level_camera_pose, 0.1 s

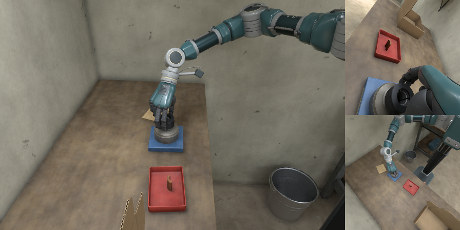R -18 534 699, 0 100 0, -40 0 -92, 63, tips 15 8 125, 24 86 125, 6 86 126, -10 40 66, -21 39 59. Base. Camera 1486, 0 59 81, 100 -1 0
R496633425500600500460500408063t500500500i500500500m500500500r500500500l500500500 B500500500

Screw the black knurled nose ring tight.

R495633425500600500506500400063
